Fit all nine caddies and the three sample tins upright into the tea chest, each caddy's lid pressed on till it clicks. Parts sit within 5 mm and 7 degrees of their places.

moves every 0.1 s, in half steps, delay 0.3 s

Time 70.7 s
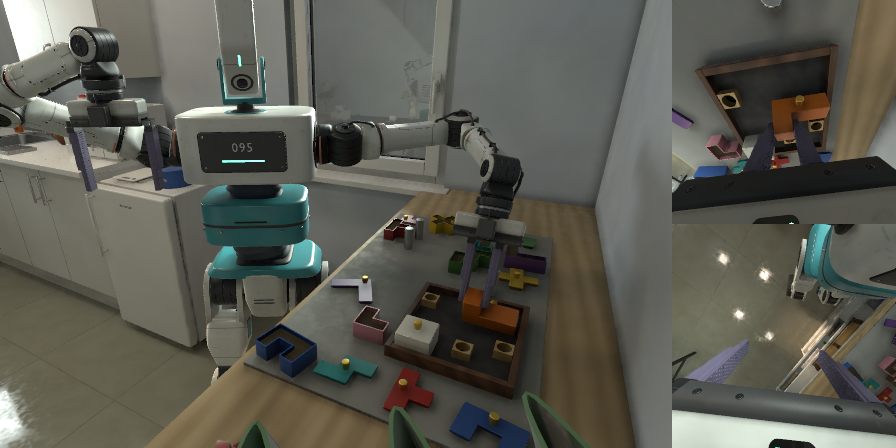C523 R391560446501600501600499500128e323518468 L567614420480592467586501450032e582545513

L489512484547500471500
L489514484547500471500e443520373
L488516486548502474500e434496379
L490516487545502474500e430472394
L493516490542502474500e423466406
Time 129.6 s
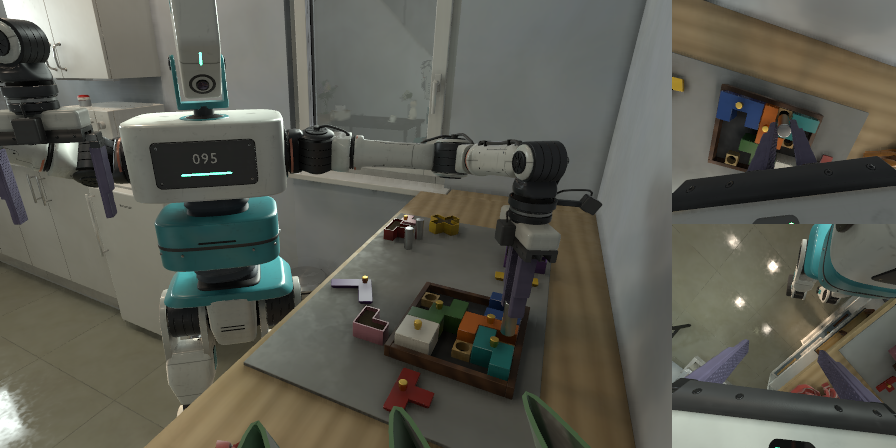C523 R386560405500600501598499518128e315518415 L576604399500600500495500400024e564552471

hold
hold
L502504501
L503508500
L501512498
L498512499
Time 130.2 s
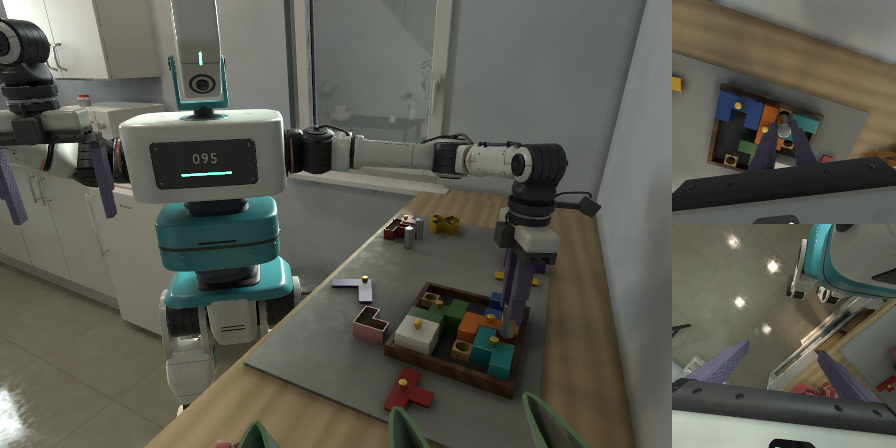C523 R386560405500600501598499518128e315518415 L576605399500600500495500400024e564552472

L500510500
L502510501
L500512500
L500510500
L500510500
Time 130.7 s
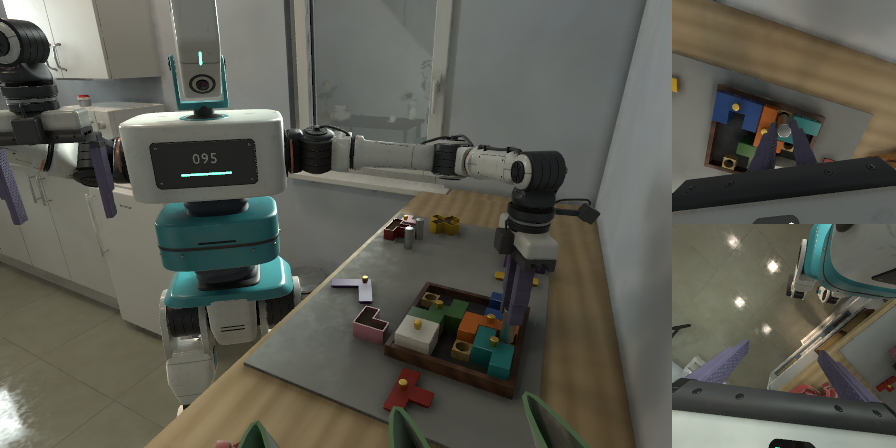C523 R386560405501600501598499518128e315518415 L576608399500600500495500400024e564553472

L500510500
L499512502
L500510500
L500510500
L500510500
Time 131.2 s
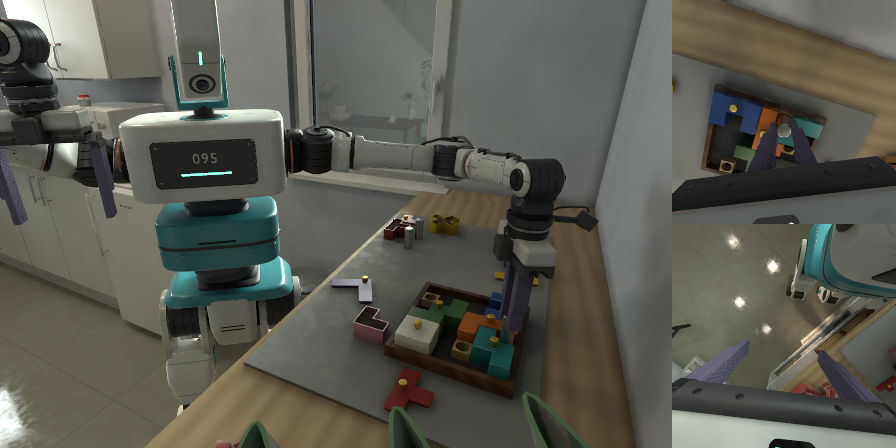C523 R386560405501600501598499518128e315518415 L576611399500600500495500400024e564553472

L500510500
L500510500
L500512500
L500512500
L500510500
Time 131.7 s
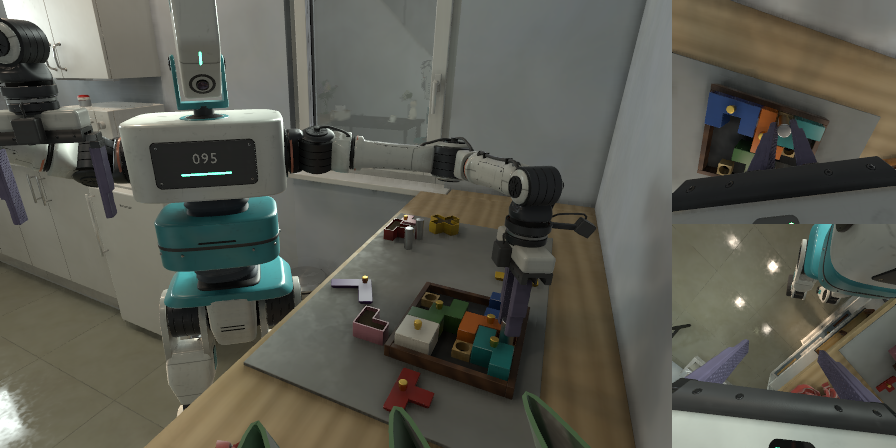C523 R386560405500600501598499518128e315518415 L576614399500600500495500400024e564554473

L500508500500500500510
L500506500
hold
hold
hold
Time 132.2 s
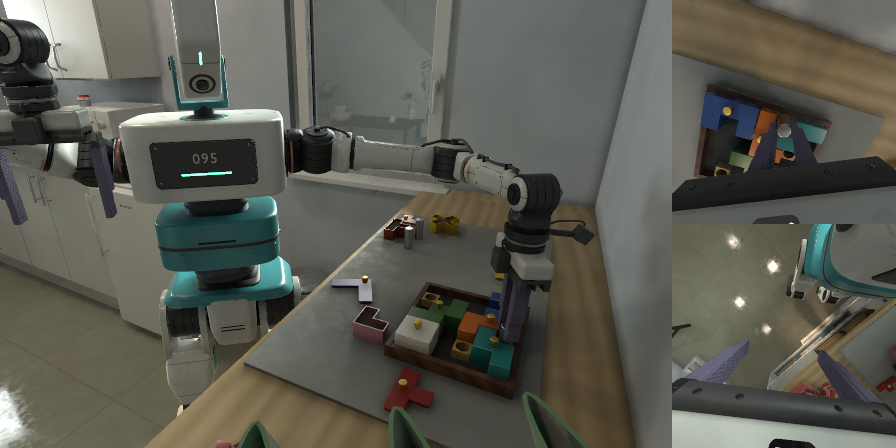C523 R386560405501600501598499518128e315518415 L576617399500600500495500400024e564555473

hold
L500490500
L500478500
L497466500500498500500
L491462496500494500503
L476474489500486500500
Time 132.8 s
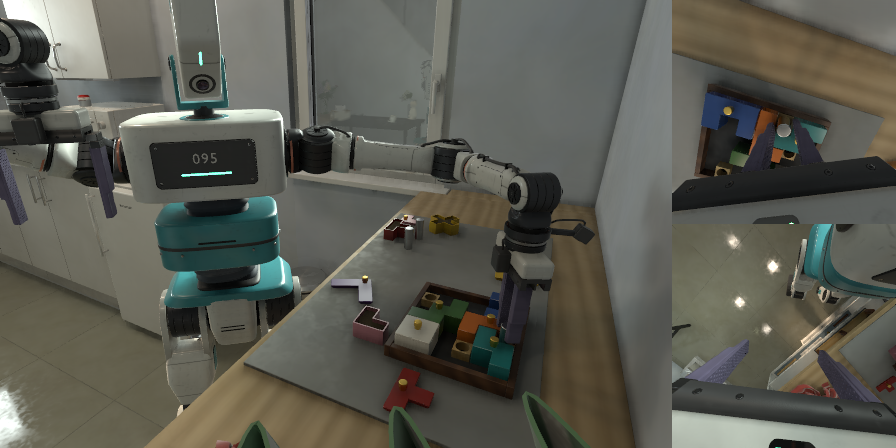C523 R386560405500600501598499518128e315518415 L576616399500600500495500400034e564554473

L459488484500478500500
L438496475500468500500
L422500470500458500500
L408502465502450501500e490506460
L399500461502446501500e486506449
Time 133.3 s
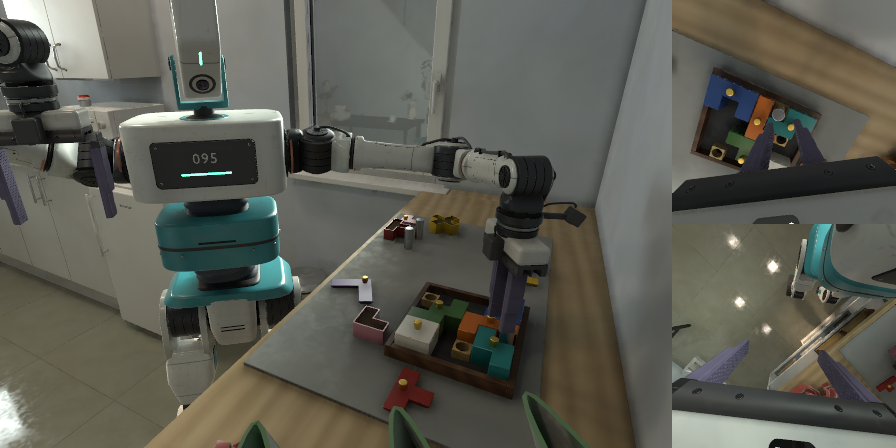C523 R386560405500600501598499518128e315518415 L569609396500600500508500400037e564554471

L396500458499444502500e484506448
L399500461499444502500
L411500465502450501500
L425502470502458501500
L443510479499468502500
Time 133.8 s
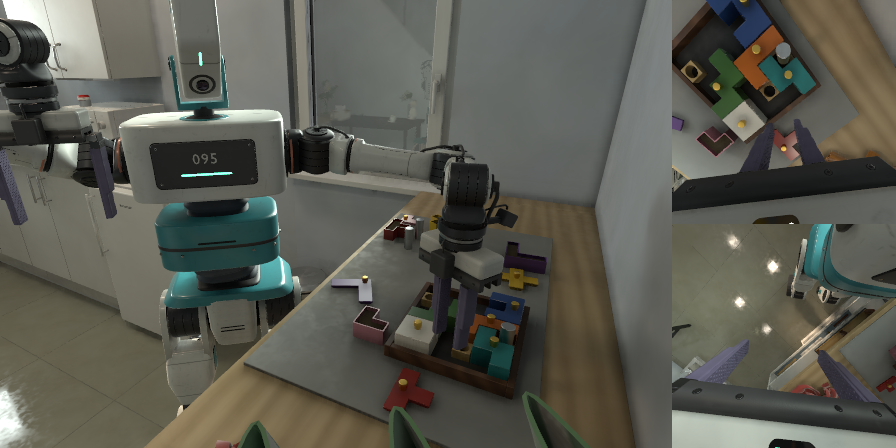C523 R386560405500600501598499518128e315518415 L546609387500600500550500413037e561555459

L461522485499478502500
L479534491500488500500
L492540497
L498534499
L500522500499500502500
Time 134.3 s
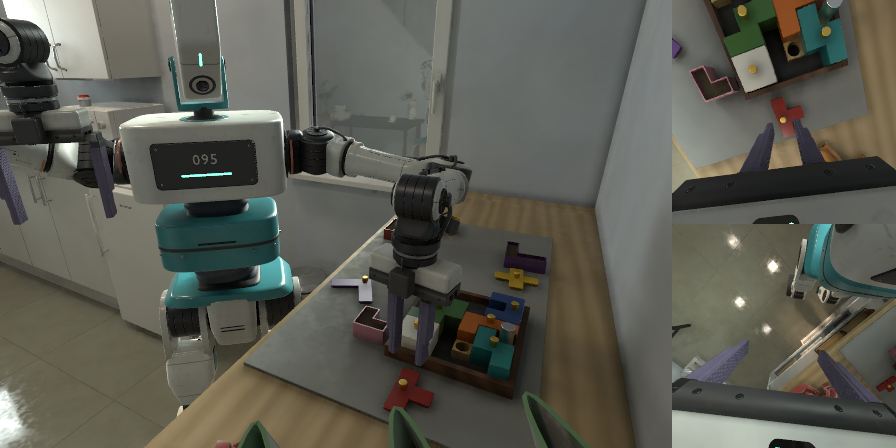C523 R386560405500600501598499518128e315518415 L527612379500600500578500437037e556558448

L500510500
hold
hold
hold
L500508500
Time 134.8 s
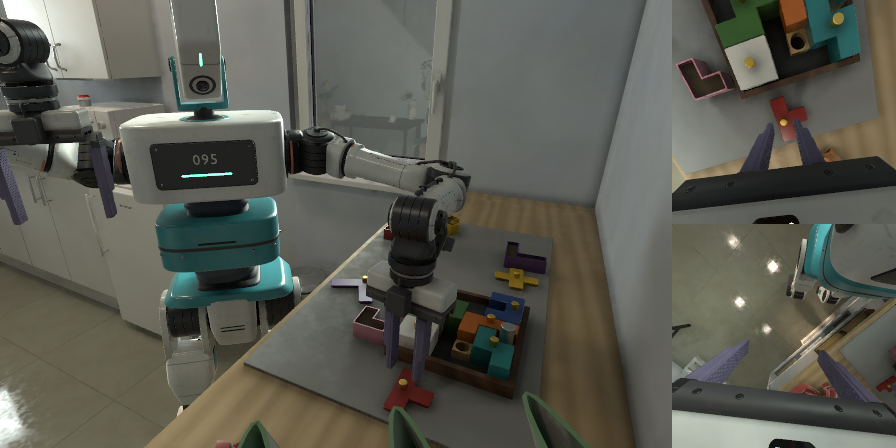C523 R386560405500600501598499518128e315518415 L526619379500600500578500438037e555561448

L500518500
L500532500
L500540500
L500534500
L500522500
L500512500
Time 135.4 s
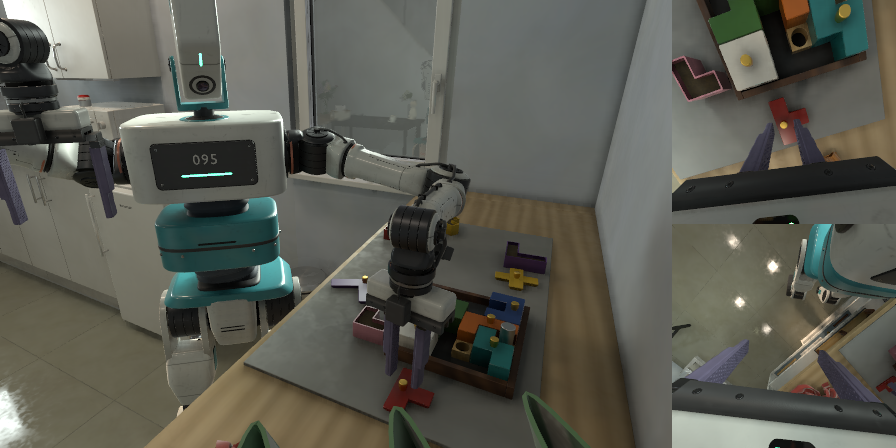C523 R386560405501600501598499518128e315518415 L526624379500600500578500438037e555563448

hold
hold
L500500500500500500463
hold
hold
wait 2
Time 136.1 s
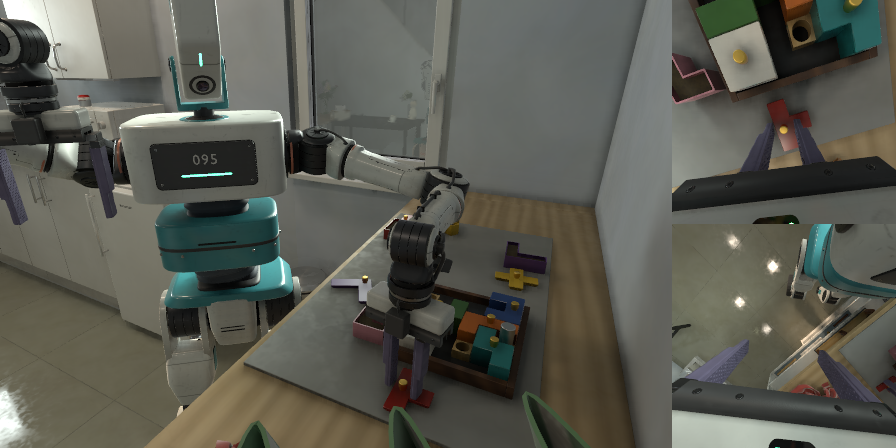C523 R386560405501600501598499518128e315518415 L526628379500600500578500438037e555565449

hold
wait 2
L500488500
L500474503
L502452507e504478501
L503436515500504500500e508472506
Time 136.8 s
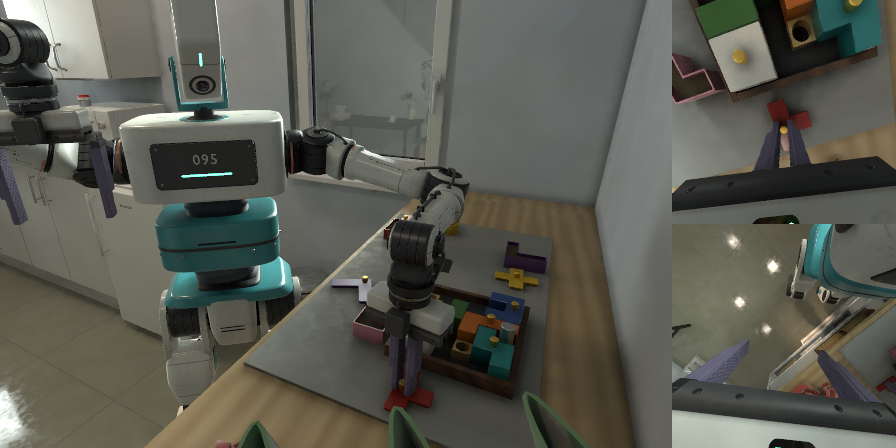C523 R386560405500600501598499518128e315518415 L526628379500600500578500438013e555565449

L510430530500510500500e516468522
L515436549502514501500e520472536
L521456569503518500500
L524478584501524498500
L526492591500526500500
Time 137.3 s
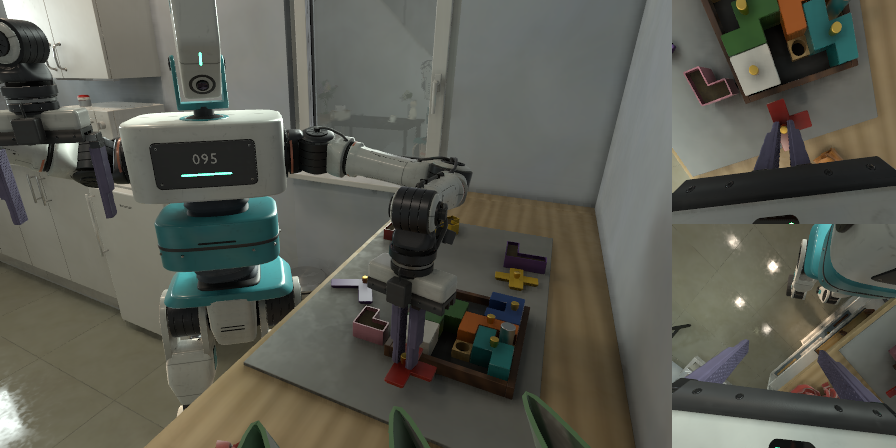C523 R386560405500600501598499518128e315518415 L527615383500600499576500435013e557559451

L526498591502524501500
L522500580503522502500
L518500562502518501500
L511500541501512498500
L506500525501506498500
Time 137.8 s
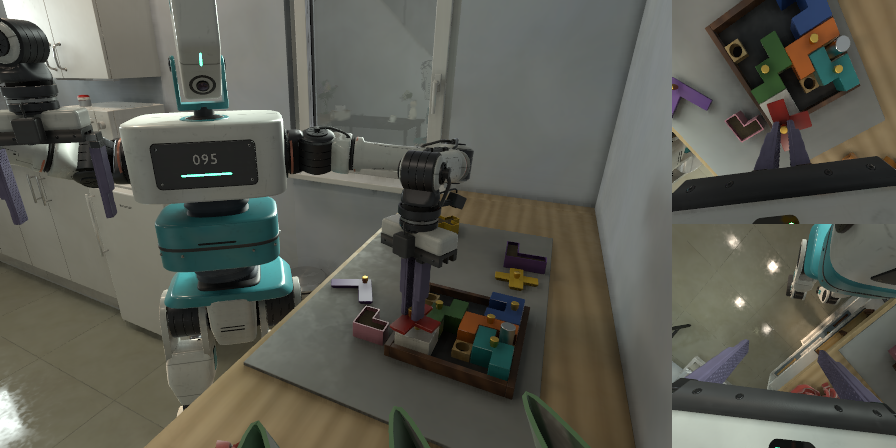C523 R386560406501600501598499518128e315518415 L534608405500600499561499420013e564554473

L504500511
L500500503502500501500
L500500500
hold
hold
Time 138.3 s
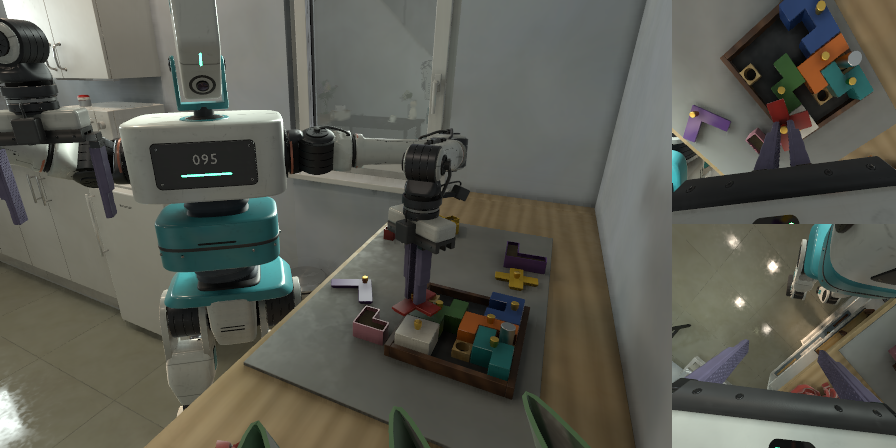C523 R386560405501600501598499518128e315518415 L536608415500600500552500415013e565551484

B500500506
B500500517
B500500530
L502500501 B500500542
R503500500 B500500552
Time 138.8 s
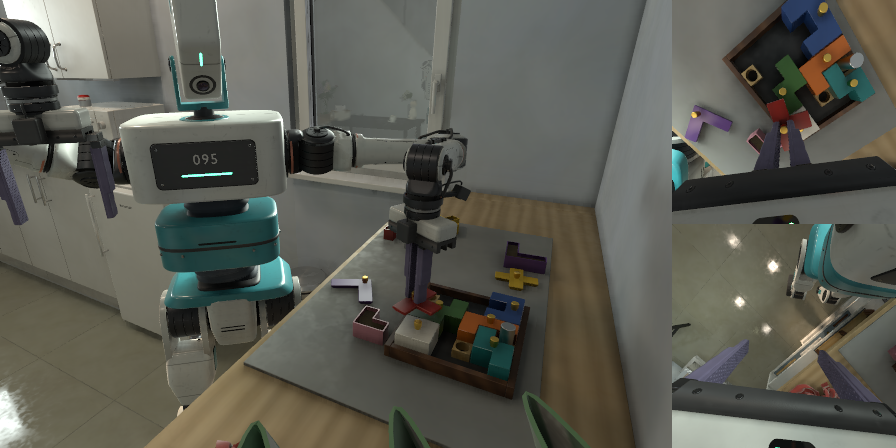C523 R386560405501600501598499519128e316518414 L537608417500600500554500416013e565551485

L502500501 B500500560
B500500566
L500500503 B500500571
B500500574
B500500575
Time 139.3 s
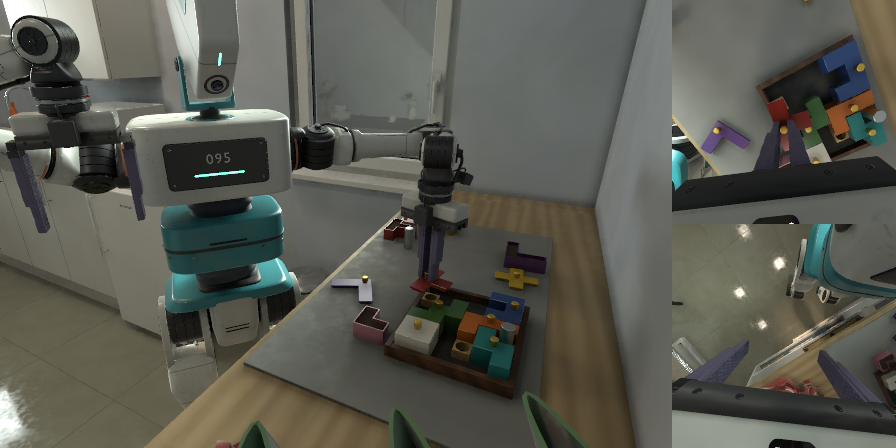C523 R403560399500600501593499537128e330518397 L548608439500600500568500427013e563551509

B500500574
B500500571
L500500500 B500500565
B500500558
B500500549
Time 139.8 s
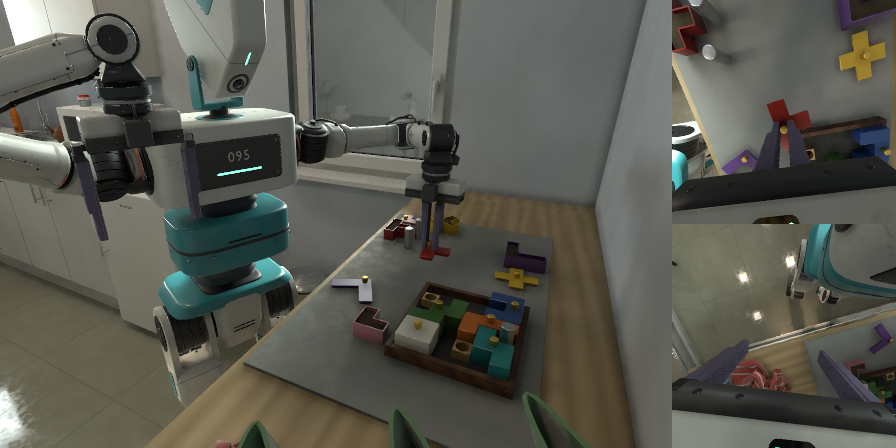C523 R428560396500600501578499562128e358518373 L556608476500600500586500449013e551551547

B500500538
L500500497 B500500527
R498500499 B500500515
L500500497
R498500499
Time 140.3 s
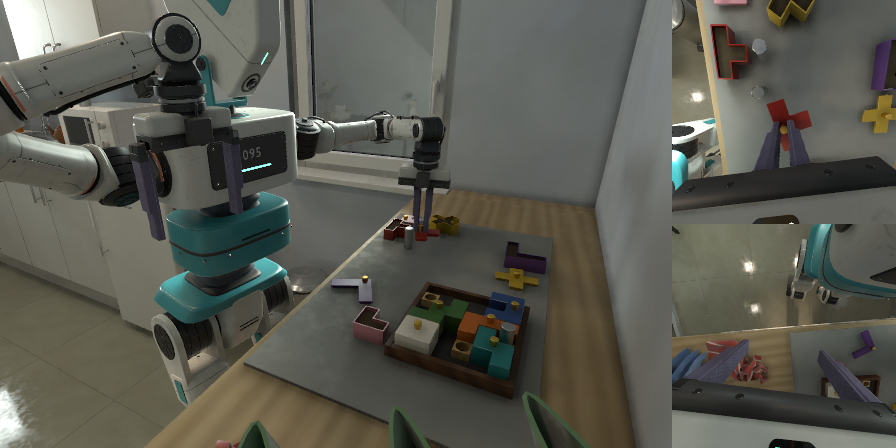C523 R445560398500600501565500576128e383518362 L556608501500600500594500467013e535551571

hold
hold
hold
L496500509500502500500
L490500520500506500500
L484500538500510500500
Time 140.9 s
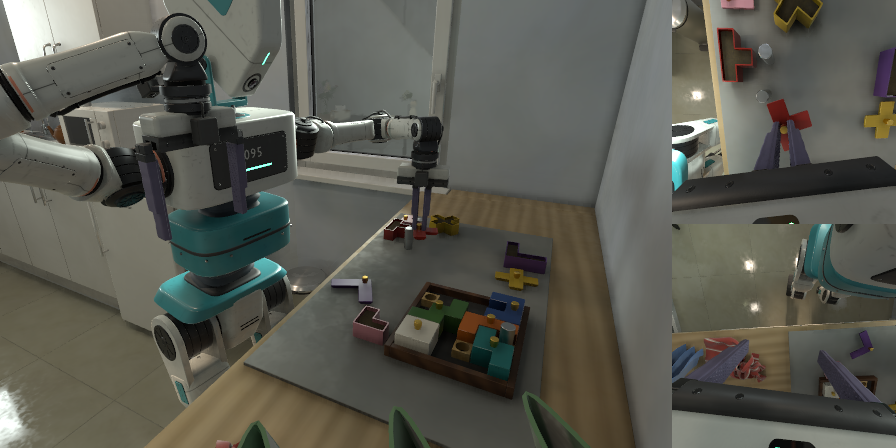C523 R446560398500600501564499577128e386518361 L555609503500600500595500468013e533551574

L477500556500514500500
L466500577500520500500
L461498591500526500500
L460498592502526501500
L462500586502524501500e398472551
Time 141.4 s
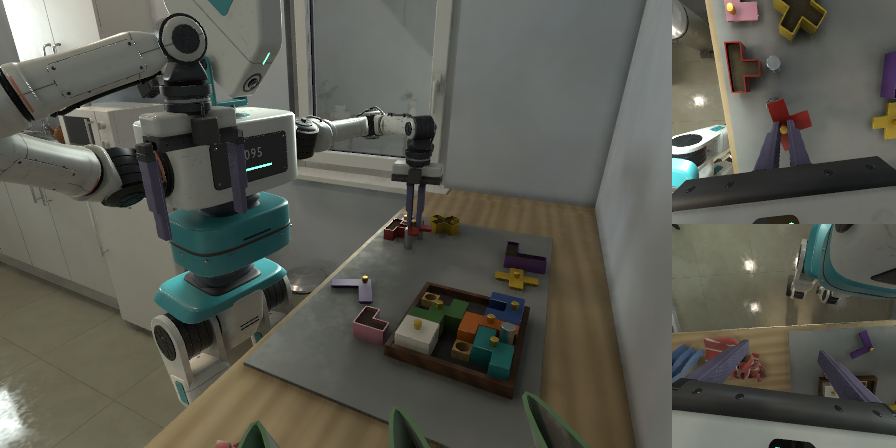C523 R446560398500600501564499577128e386518360 L553609509500600500593500463013e526548581

L468502571502520501500
L477502553500514500500
L487508533500508500500
L495514516502504501500
L498516506
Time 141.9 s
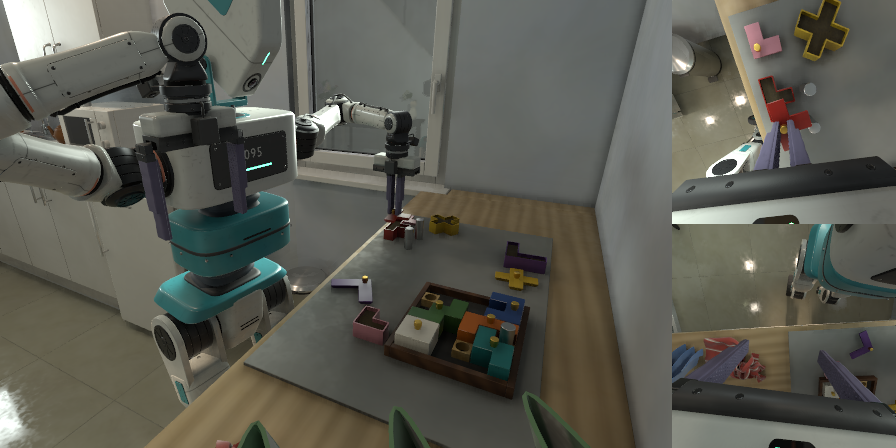C523 R446560398500600501564499577128e386518360 L542609532500600500582500443013e499539596

L500512500
hold
L500502500
hold
hold
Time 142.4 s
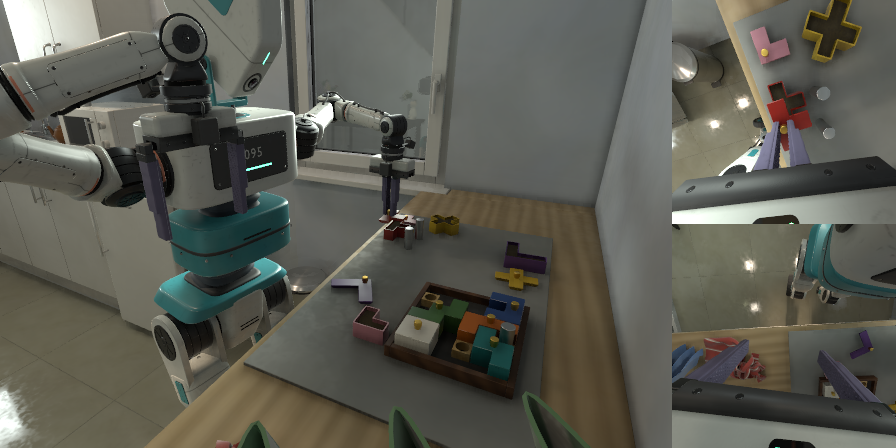C523 R446560398500600501564499577128e386518360 L539612539499600500579501438013e494538597

L504506505
L510512513
L519514522
L522514527
L519516522
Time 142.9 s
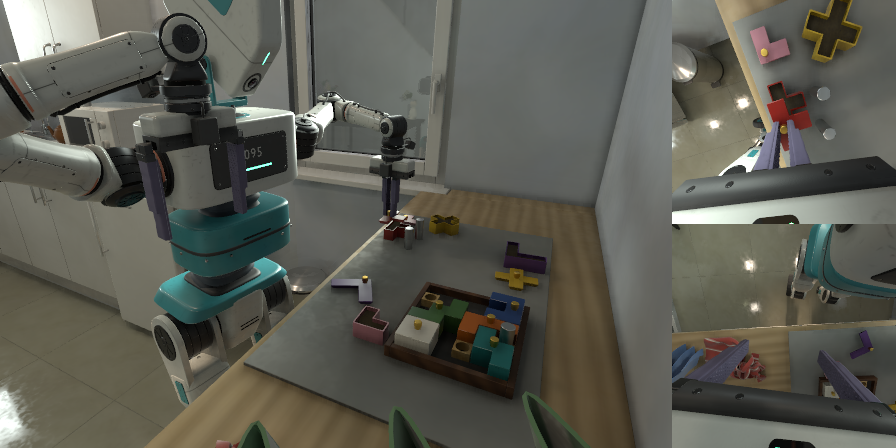C523 R446560398500600501564499577128e386518360 L540613539500600501579501438013e494537597

L512516514
L507516508
L502516501
L500514500
L500514500
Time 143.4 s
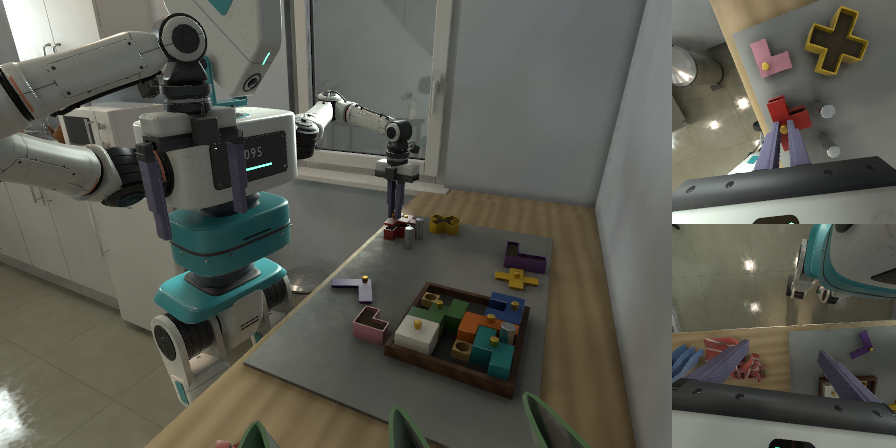C523 R446560398500600501564499577128e386518360 L544617545499600500579501438013e493537598

L500514500
L500514500
L500514500
L500518500
L500518500
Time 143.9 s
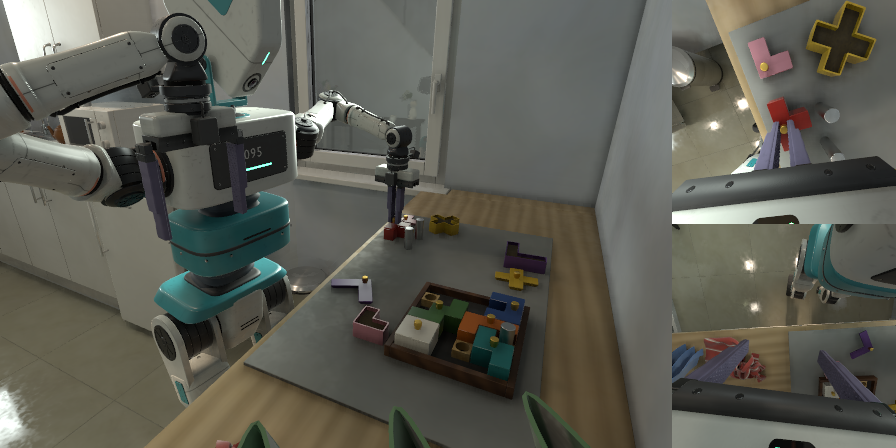C523 R446560398500600501564499577128e386518360 L544621545500600501579501438013e494537597

L500520500e500508503
hold
hold
L500506500
L500490500
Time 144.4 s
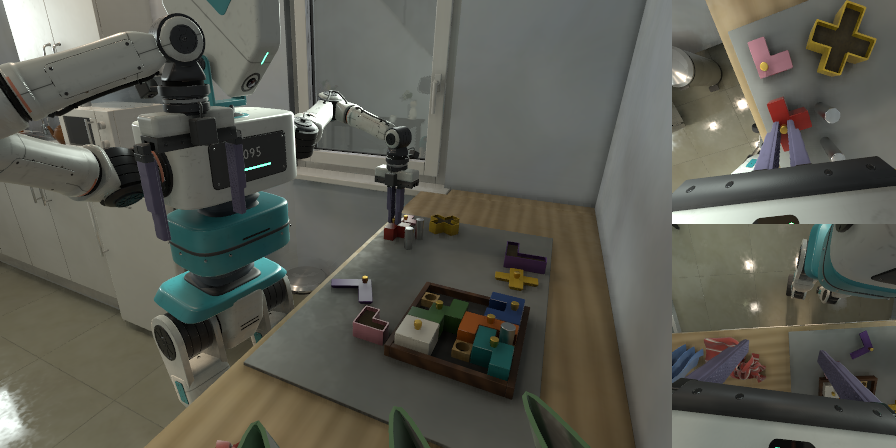C523 R446560398500600501564499577128e386518360 L544621545500600500579500438013e494537597

L500458500
L498428499
L499422494500502500500
L503430490500506500500
L506452472500514500500
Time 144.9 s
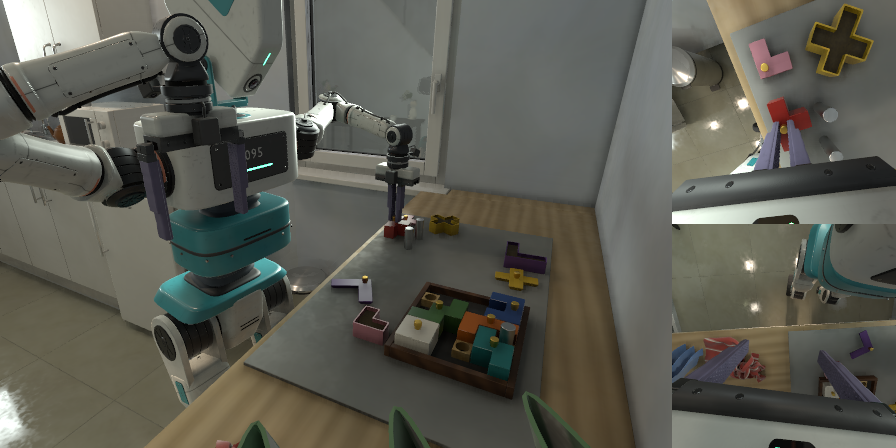C523 R446560398500600501564499577128e386518361 L545617545500600500579501438013e493537598

L509476452499522502500
L513492430499532502500e577524475
L518498411500540500500
L519500396501548498500
L519500386500552500500
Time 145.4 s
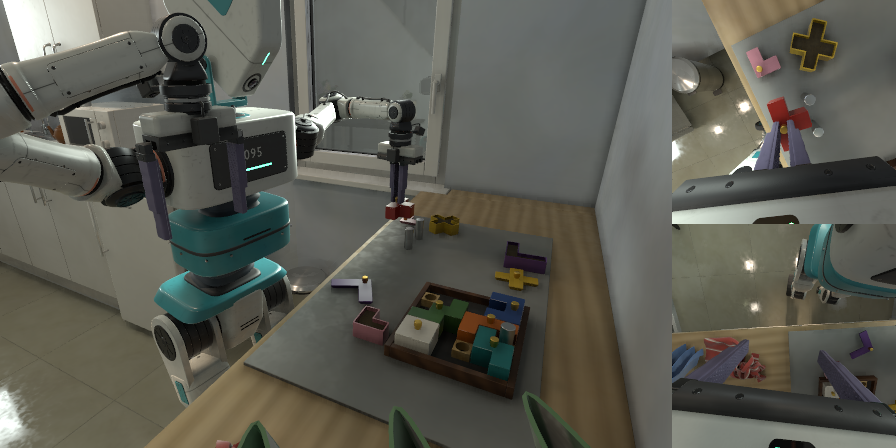C523 R446560398500600501564499577128e386518361 L546602539500600500572500431013e498538596

L520500385498552499500
L520500385498552499500
L520500385497552500500
L521500383497554500500
L521500383498554499500
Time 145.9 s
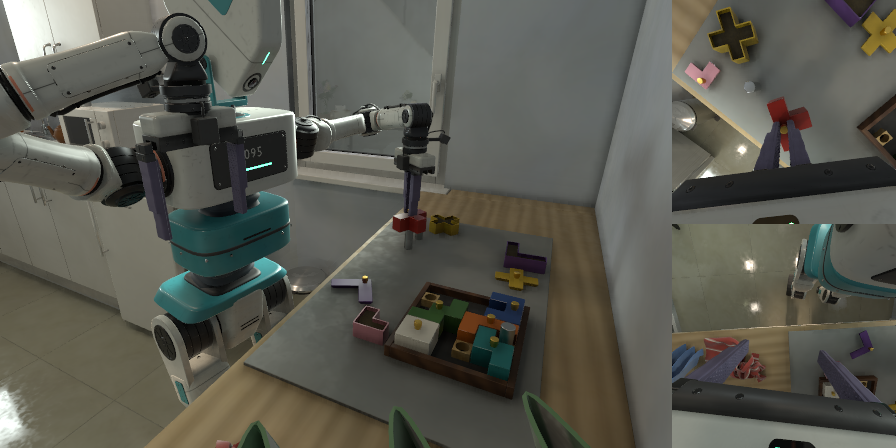C523 R446560398500600501564499577128e386518360 L551601510500600501534501406013e528548579

L520500385500552497500e548512388
L520500385498552499500e537488392
L520500385498552499500e527476395
L520498392497550498500e517476405
L520498402497544498500e508486413
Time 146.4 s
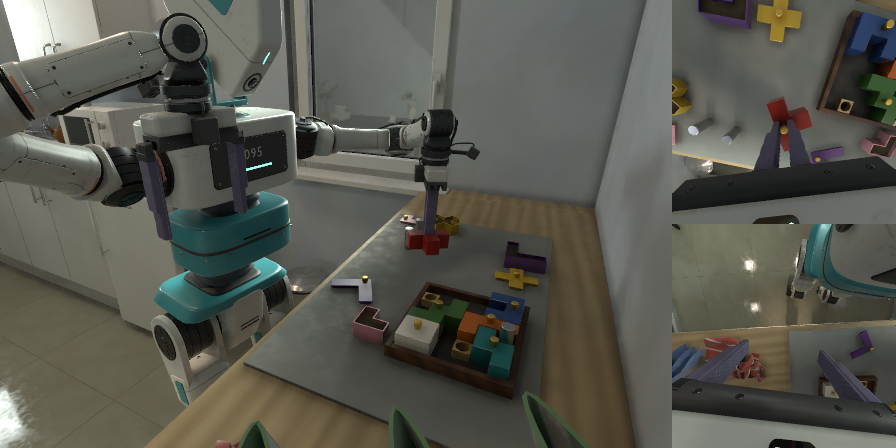C523 R446560398500600501564500577128e386518360 L557602478499600501484501401013e547557548

L515502421498536499500e503492424
L512506441498526499500
L510514464497516498500
L505524484498508499500
L501522496
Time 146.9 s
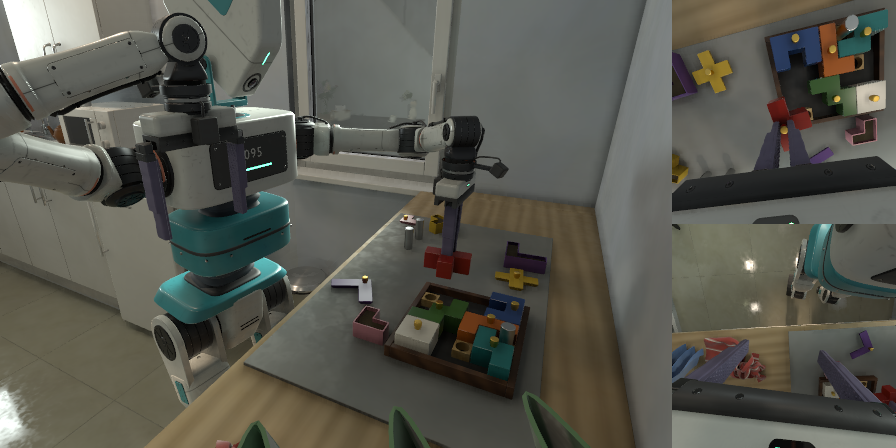C523 R446560398500600501564499577128e386518361 L562602452500600501446501416013e552552522

L500516500
L500508500
hold
hold
L500500500
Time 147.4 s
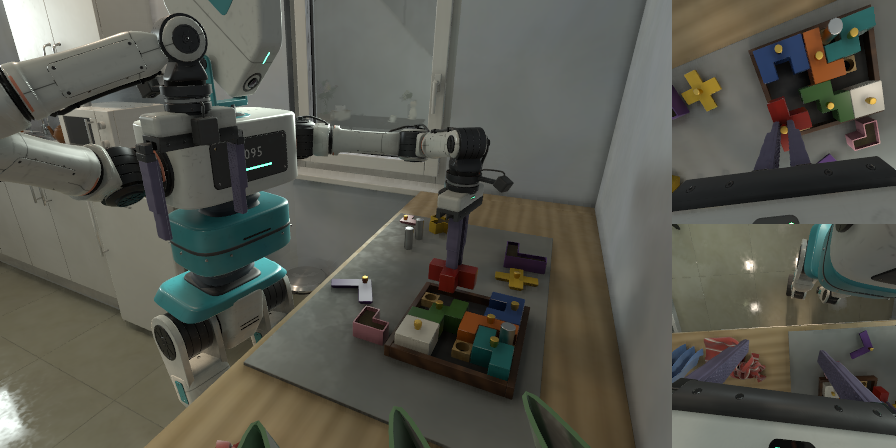C523 R446560398500600501564499577128e386518360 L563607445500600501437501423013e551554518

L500504500
L500508500
L502510501
L502510501
L500510500
L498510499
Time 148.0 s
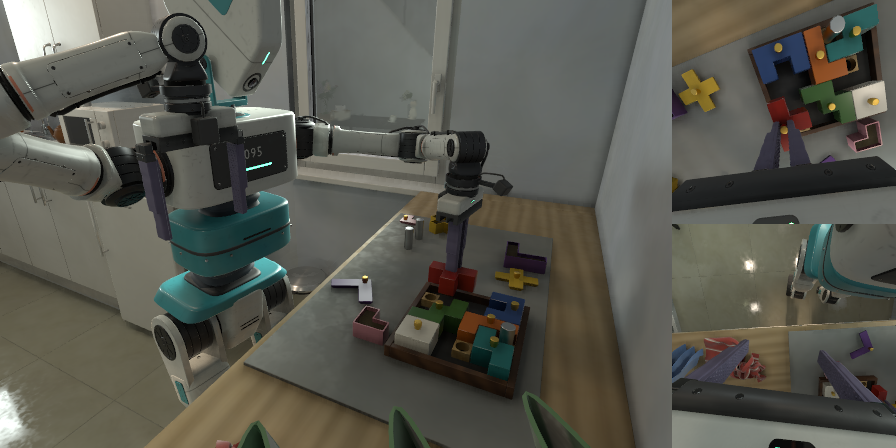C523 R446560398500600501564499577128e386518360 L563608445500600501437501423013e551554518

L500510500
L500510500
L500510500
L500510500
L500508500
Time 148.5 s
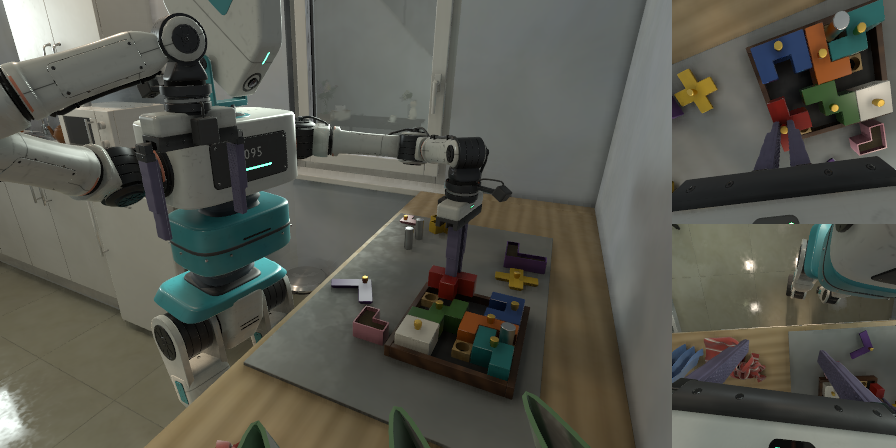C523 R446560398500600501564499577128e386518360 L563611445500600501437501423013e551556518

L500508500
L500510500
L500510500
L500510500
L500512500
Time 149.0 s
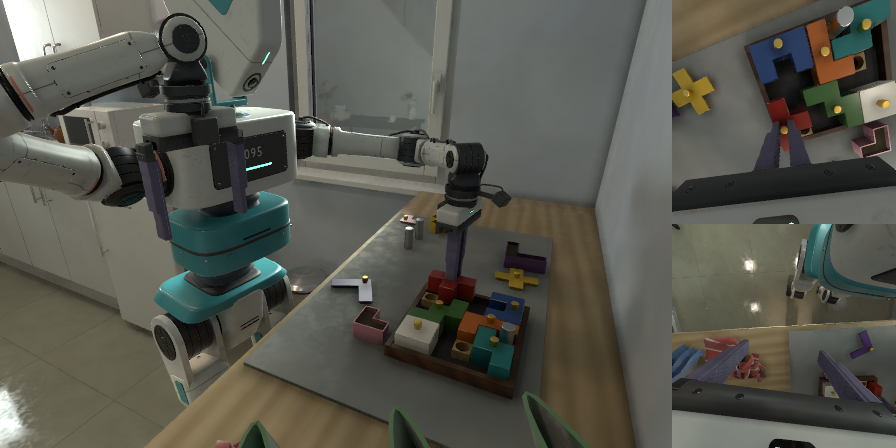C523 R446560398500600501564499577128e386518360 L563614445500600501437501423013e551557518

L500510500
L500510500
L500510500
L500510500500500500511
hold
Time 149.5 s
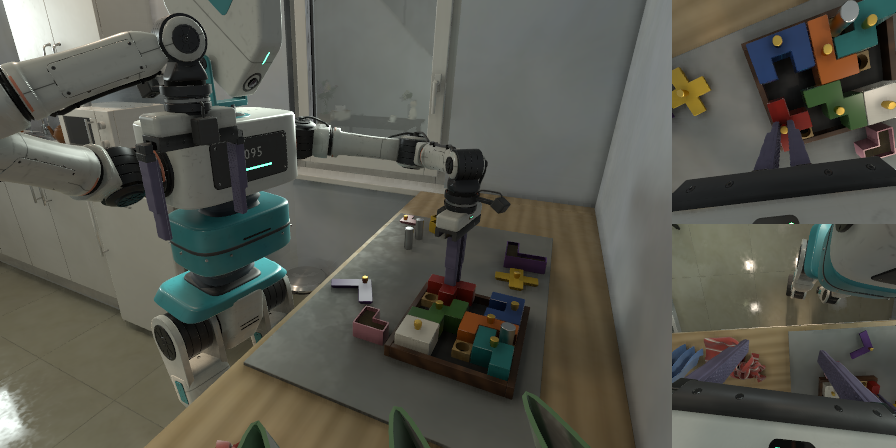C523 R446560398500600501564499577128e386518360 L563617445500600501437501423013e551558518

hold
hold
hold
hold
L500490500
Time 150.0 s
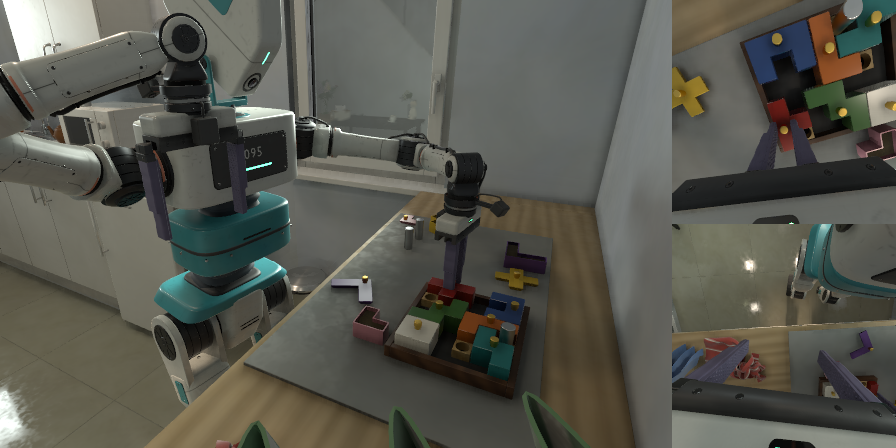C523 R446560398500600501564499577128e386518360 L563618445500600501437501423024e551559518

L499480502
L488470506
L476468512500502500500
L458478518500504500500
L439492527500506500511e501496531
L422498536500508500500e500498536
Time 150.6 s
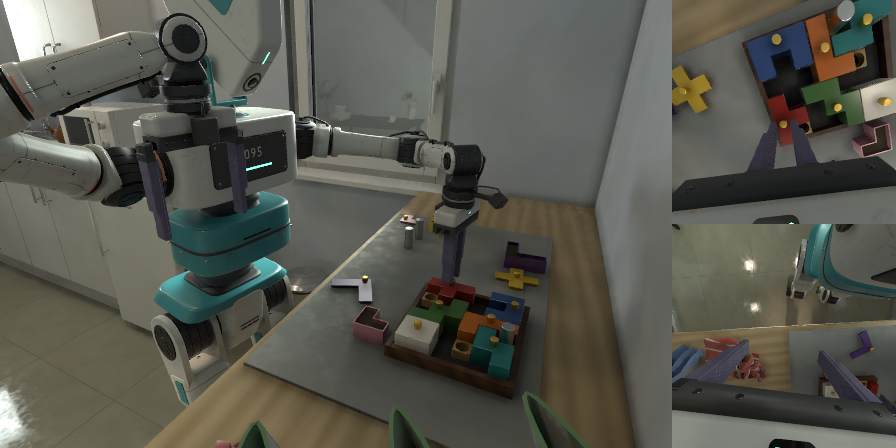C523 R446560398500600501564499577128e386518360 L562614446500600501437501423024e551558519

L409500544500508503500e499500537
L399500546500508503500e497506533
L399500546502508501500e497508523
L406500541502508501500e499502512
L415504538500508503500
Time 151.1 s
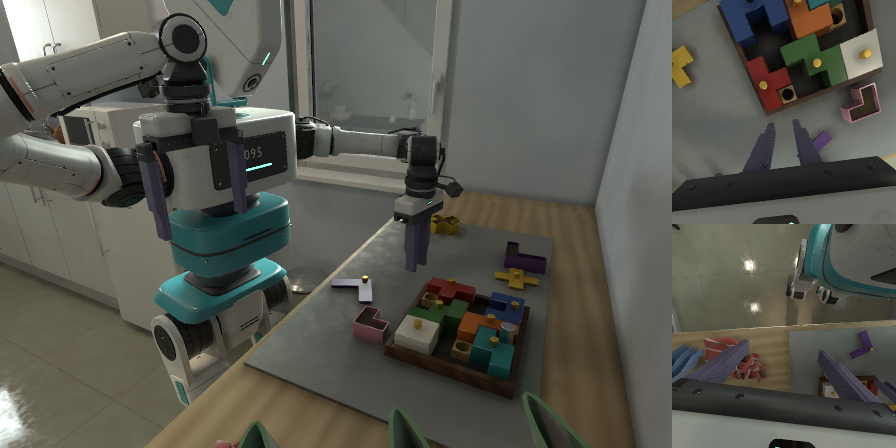C523 R446560398500600501564499577128e386518360 L541612455501600500432500427035e551557528

L434506530500506503500
L450512522503504502500
L470524513
L486532505502502501500
L493528502
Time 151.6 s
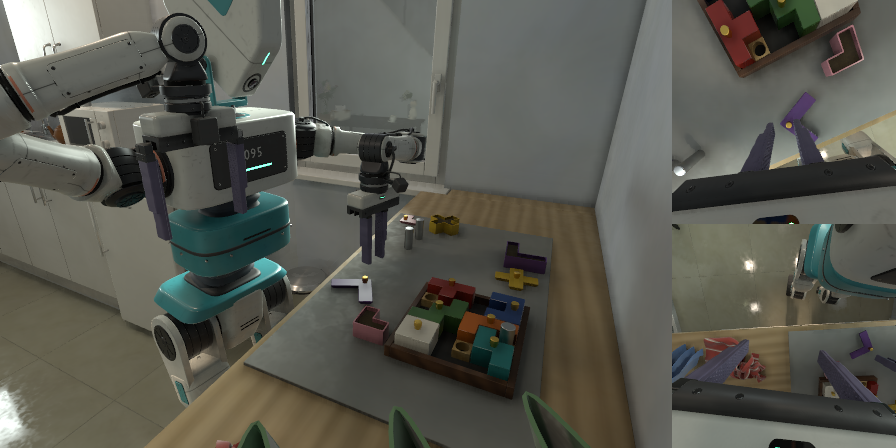C523 R446560398500600501564499577128e386518360 L520612465501600499427500432035e551558532

L497518500
L500510500
hold
hold
hold
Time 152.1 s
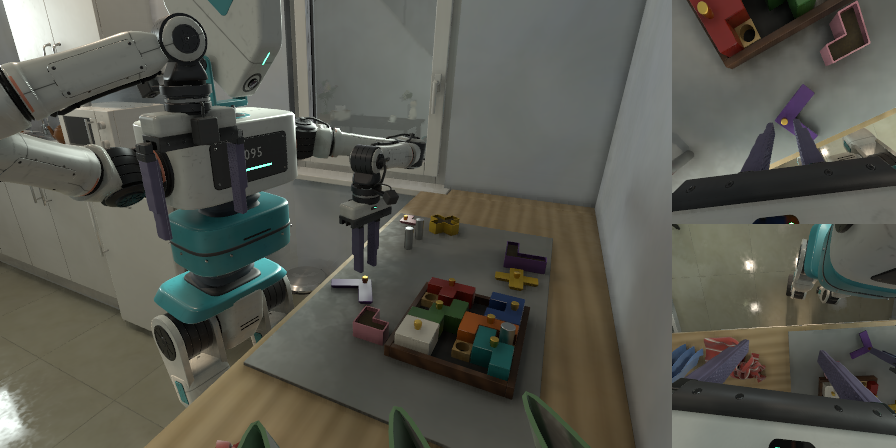C523 R446560398500600501564499577128e386518361 L516618466500600501426501433035e550561532

L501506498
L501518498
L500532500
L500540500
L500534500
L500522500
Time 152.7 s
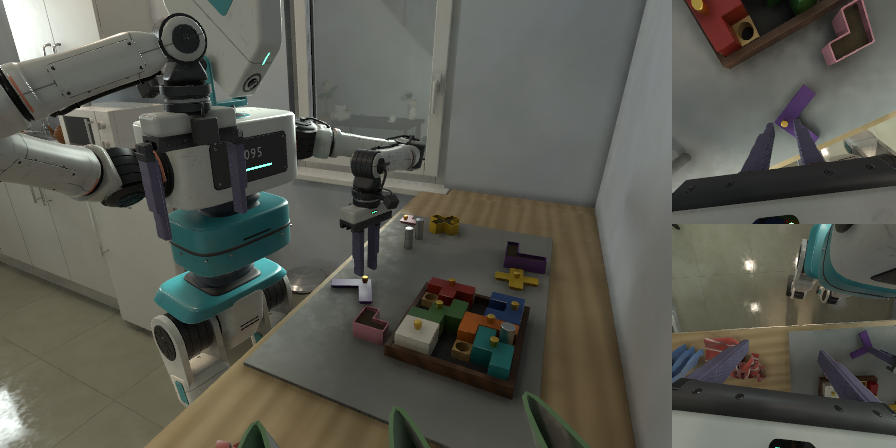C523 R446560398500600501564499577128e386518361 L516622466500600501426501433035e550563532

L500512500
hold
hold
L500498500499500502465
hold
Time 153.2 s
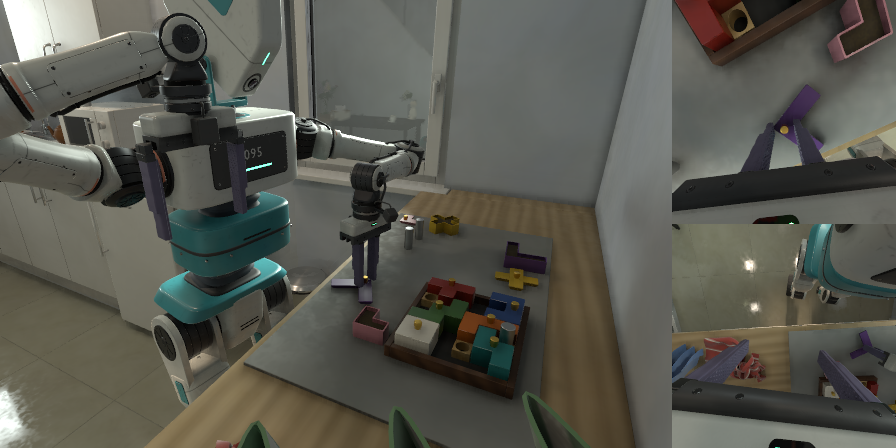C523 R446560398500600501564499577128e386518360 L516628466500600501426501433035e549566533

hold
hold
hold
hold
hold
hold
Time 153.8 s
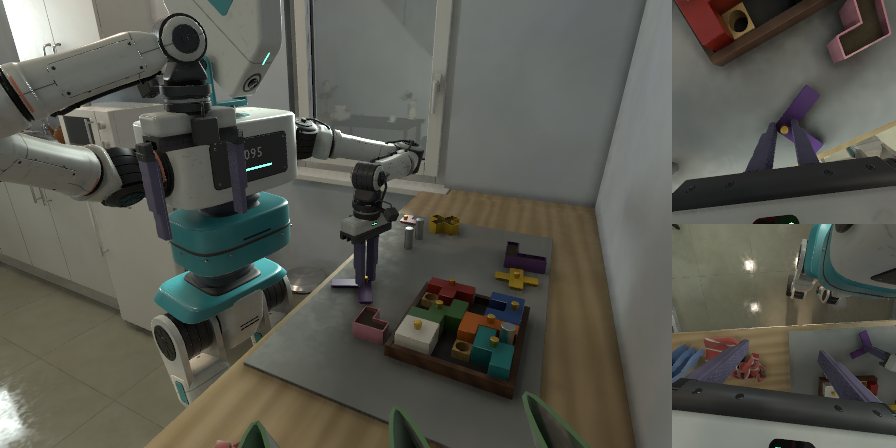C523 R446560398500600501564499577128e386518360 L516628466500600500426500433016e549566533

L502488501501498498500
L506472502501496498500
L516448502500486500500
L531430506500474500500
L550432508500460500500
L564446511500448500500
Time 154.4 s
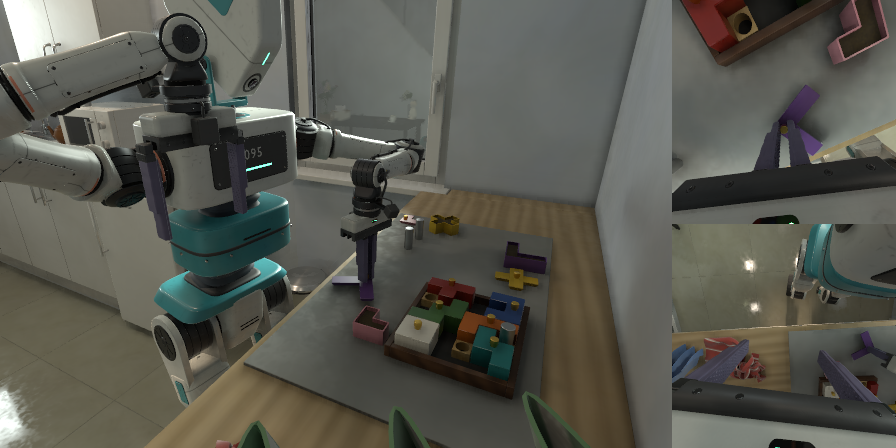C523 R446560398500600501564499577128e386518361 L517625466500600501427501432013e550565533

L577468514500438500500
L587486514500430500500e493484535
L592496515500426500500e493488532
L592500515500426500500e493494525
L590500514501426498500e496496515
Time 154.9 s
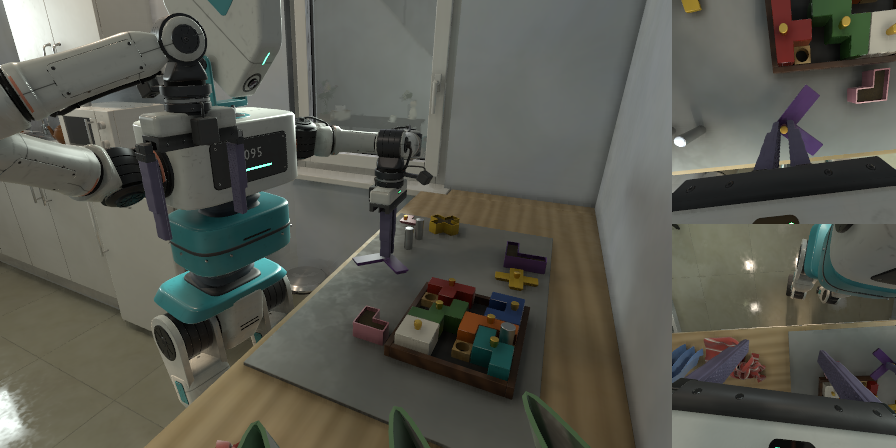C523 R446560398500600501564499577128e386518360 L529610469500600500455500411013e549557540

L590500514500426497500
L592500515500426497500
L591500516501426498500
L591500516501426498500
L592500515500426497500
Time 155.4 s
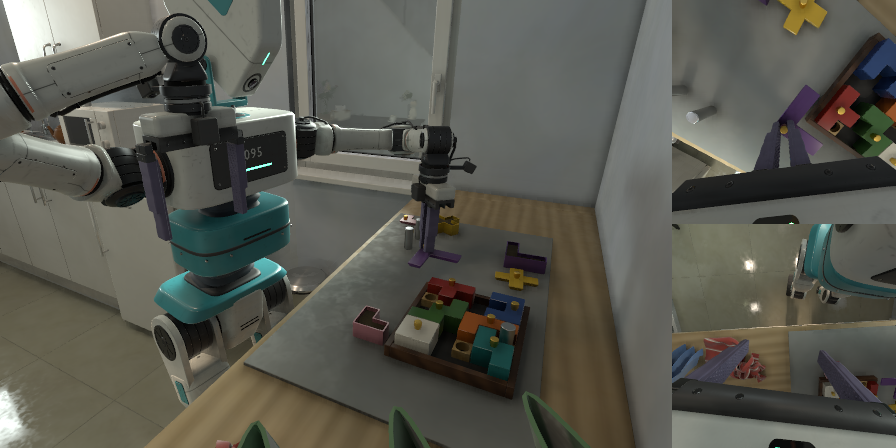C523 R446560398500600501564499577128e386518361 L554610473499600501525501403013e548555546

L590500514500426497500
L591500512500426497500
L591500512501426498500e508490466
L590498514501428498500
L586498513500432497500
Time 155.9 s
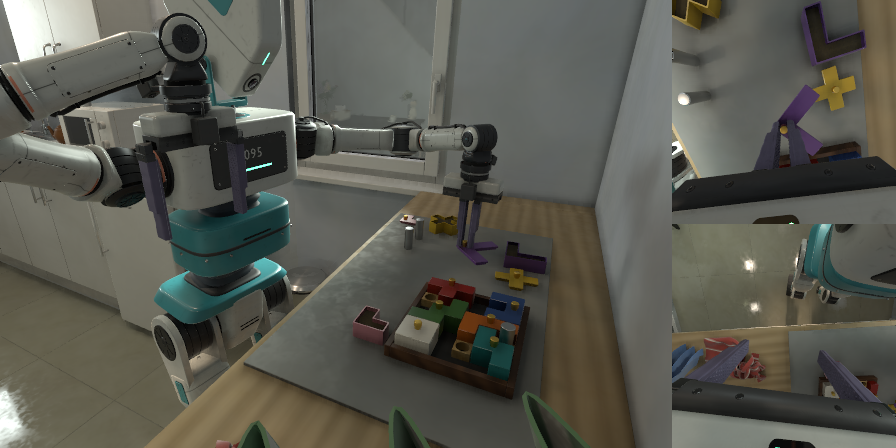C523 R446560398500600501564499577128e386518361 L579610478499600500583501444013e549556544

L577500511500438497500
L562500507500450497500
L546500505500464497500
L529502502500478497500
L516508499501490498500
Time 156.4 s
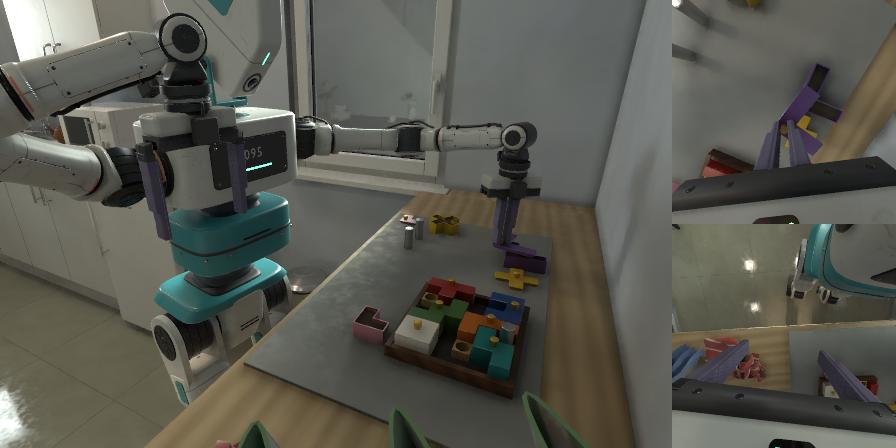C523 R446560398500600501564499577128e386518361 L606610482498600500599502515013e551553532

L506508499
L501506498
L500504500
hold
hold
